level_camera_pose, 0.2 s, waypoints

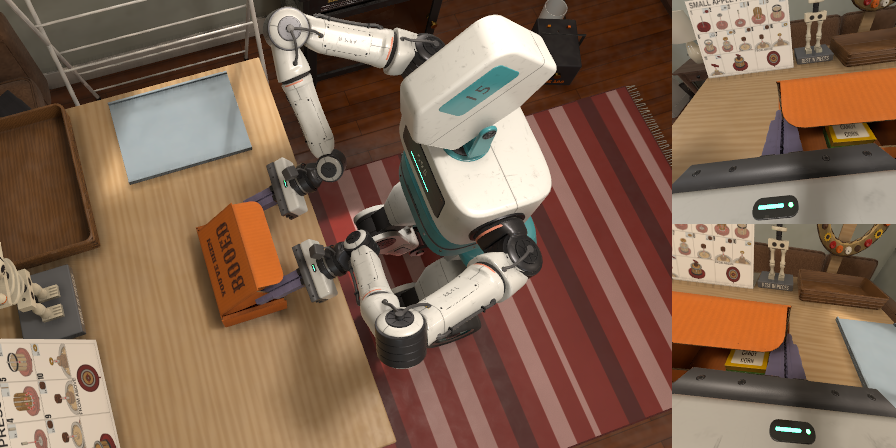R -179 1475 577, -84 48 -27, -30 2 95, 2. L -113 1475 382, -83 48 -30, -35 -2 94, 2. Base. Camera 1588, 3 93 35, 100 -4 0
R455869394416548473470502595002 L472869345417548470465498594002 B500500500

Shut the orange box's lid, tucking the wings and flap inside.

R456869394415546473471503596000 L472869346416546470466498594000
